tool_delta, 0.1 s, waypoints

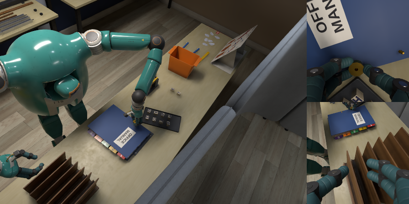R -340 882 329, 51 73 44, 62 4 -79, 29, tips 0 -24 145, 12 23 146, -12 23 146. L 54 1098 698, 0 100 0, -53 0 85, 14, tips 0 16 145, 12 -16 146, -12 -15 146. Base. Camera 1152, 12 78 61, 99 -15 0

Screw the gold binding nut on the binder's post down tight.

R500500500500500500499t500500500i500500500m500500500 L500500499500499560486t500495498i500504499m500504499 B499500500
